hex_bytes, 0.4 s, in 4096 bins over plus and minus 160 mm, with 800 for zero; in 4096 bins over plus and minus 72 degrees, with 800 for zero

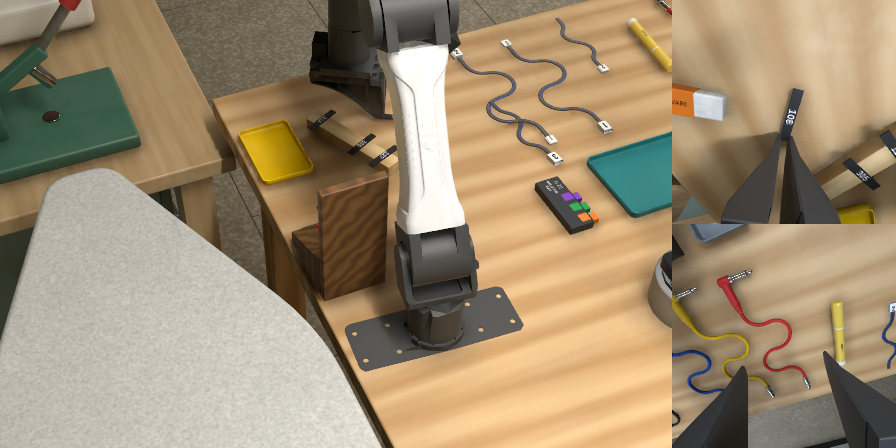R 565 823 1252, -6 99 9, -97 -4 -24, 75. L 51 930 1124, -1 100 -1, -15 -1 -99, 8. Camera 946, -1 72 70, 100 1 0

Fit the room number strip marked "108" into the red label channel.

8008008008008008000008078538317E48147BAB27
